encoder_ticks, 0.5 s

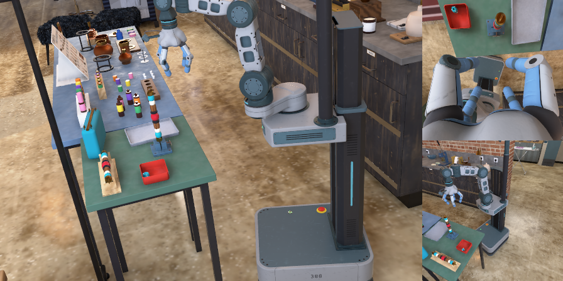R joints -42 56 -2 88 -2 94 109, 486 37 353, 0 0 -100, -52 -85 0, 80, tips 0 -49 158, 49 0 157, 0 49 157, -49 0 157. Torso joints 564. Base. Camera 173 1872 1013, 10 -87 -47, -99 -5 -12
1568,2688,2030,3045,2028,3118,3289,80,0,-49,158,49,0,157,0,49,157,-49,0,157,564,0,0,2048

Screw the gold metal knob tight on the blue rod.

done
